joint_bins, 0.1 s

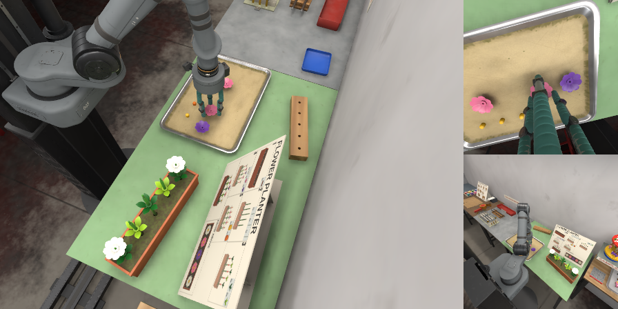R joints -17 -21 40 132 1 9 5, 429 226 33, 0 1 -100, 47 -88 -1, 49. Torso joints 778. Base. Camera 715 -353 871, -15 45 -88, 93 37 3

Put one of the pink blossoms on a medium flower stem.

132 131 115 133 123 138 128 83 128 128 128 128
